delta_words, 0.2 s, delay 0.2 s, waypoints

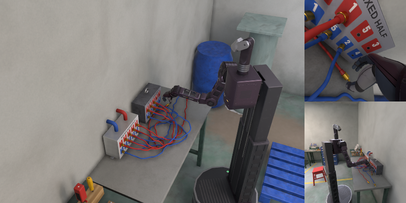R 85 1453 1830, 12 97 21, -77 -4 64, 38, tips 13 15 104, 20 64 105, 6 65 105, -8 34 55, -18 32 50. Base. Camera 1508, -2 62 78, 100 3 0

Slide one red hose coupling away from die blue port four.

R left 7 down 5 away 3 tipaway 4 cw 4 tipright 2 close 15t500506500i500496500m499495500r499500500l500499499 B500500500
